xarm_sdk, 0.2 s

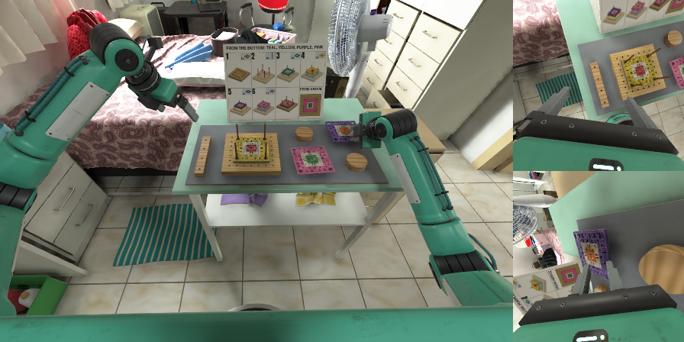R 717 -364 80, 71 3 -70, -70 -2 -71, 31. L 648 213 222, 39 -19 -90, -43 -90 0, 108. Base. Camera 133 -2 558, 65 -1 -76, -2 -100 0
right.set_servo_cartesian([717.1, -363.6, 79.8, -134.5, 0.3, -88.0])
right.set_gripper_position(238)
left.set_servo_cartesian([647.7, 213.2, 221.7, 179.7, -25.6, -25.3])
left.set_gripper_position(831)
base.move(0.0, 0.0, 0.0)

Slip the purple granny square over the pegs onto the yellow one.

right.set_servo_cartesian([722.1, -363.8, 49.9, -135.6, 0.4, -87.5])
right.set_gripper_position(235)
left.set_servo_cartesian([647.7, 213.1, 221.7, 179.7, -25.6, -25.3])
